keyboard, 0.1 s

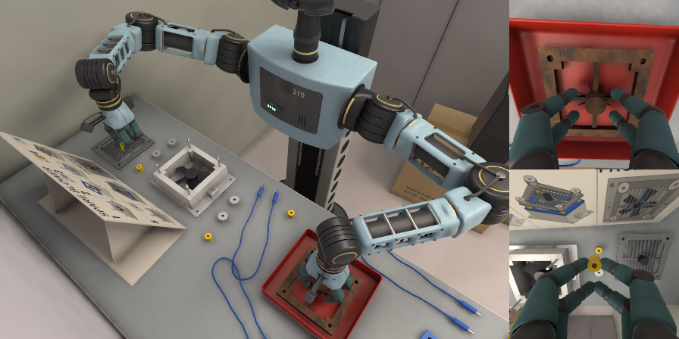R -371 665 640, 0 100 0, -78 0 63, 12, tips 19 -13 130, 19 15 131, -19 6 128, -19 -5 128. L 131 776 274, 0 100 0, -80 0 60, 44, tips 19 30 131, 19 -30 131, -19 -30 131, -19 30 131. Base. Camera 806, -3 78 62, 100 3 0

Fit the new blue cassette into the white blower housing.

R> x11 L> d4 r12 s5 e1
